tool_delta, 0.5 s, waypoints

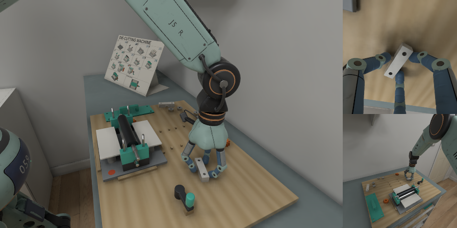R 99 361 356, 1 100 -1, 99 0 16, 38, tips 0 -27 147, 23 13 147, -23 13 147. Base. Camera 1237, 1 49 87, 100 -3 0

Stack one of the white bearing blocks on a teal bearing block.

R500500500500500500488t500511501i496498500m503498500 B500500500
